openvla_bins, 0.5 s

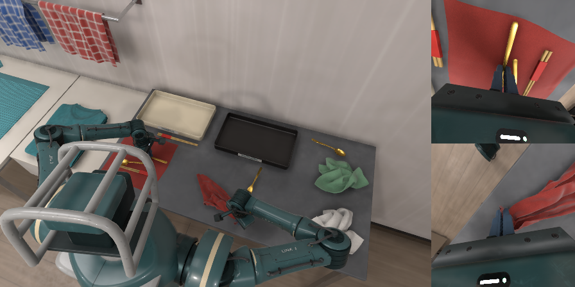R 92 302 1109, 4 55 83, -58 -67 47, 3. L -300 58 1292, 3 55 83, -33 79 -51, 5. Base. Camera 1122, -3 -56 -83

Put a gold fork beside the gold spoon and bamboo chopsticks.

128 128 128 128 128 128 0 122 140 126 128 128 127 0 128 128 128
